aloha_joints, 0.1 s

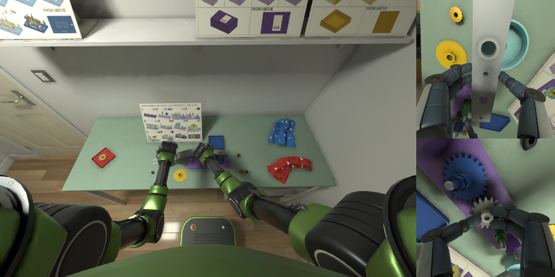R joints -33 18 57 -39 -60 -104, 539 3 849, -2 0 -100, -89 46 2, 12, tips 0 -15 128, 12 14 131, -12 14 130. L joints -3 1 88 -16 -52 -155, 535 223 901, -1 0 -100, 96 29 -1, 42, tips 0 30 145, 12 -30 147, -12 -30 146. Torso joints 803. Base. Head 0 57. Camera 103 2 1795, 54 0 -84, 0 -100 0
[-0.049, 0.019, 1.532, -0.277, -0.904, -2.699, 0.34, 0.000, 0.030, 0.145, 0.012, -0.030, 0.147, -0.012, -0.030, 0.146, -0.569, 0.317, 0.989, -0.684, -1.044, -1.822, 0.09, 0.000, -0.015, 0.128, 0.012, 0.014, 0.131, -0.012, 0.014, 0.130, 0.803, 0.000, 0.000, 0.000, 0.001, 1.000]

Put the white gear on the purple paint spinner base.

[-0.050, 0.019, 1.532, -0.278, -0.905, -2.698, 0.22, 0.000, 0.014, 0.141, 0.012, -0.017, 0.143, -0.012, -0.016, 0.142, -0.568, 0.339, 0.910, -0.707, -0.998, -1.779, 0.00, 0.000, -0.011, 0.127, 0.012, 0.010, 0.129, -0.012, 0.010, 0.128, 0.803, 0.000, 0.000, -0.001, 0.001, 1.000]
